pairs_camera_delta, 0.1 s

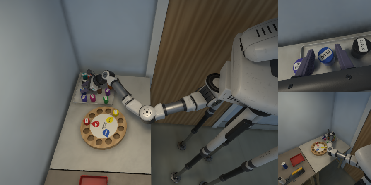R -383 -28 1197, -85 35 40, -4 -79 61, 46. Base. Camera 1029, 8 -60 -80

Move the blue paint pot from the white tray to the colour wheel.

position x=-1 y=+8 z=+10
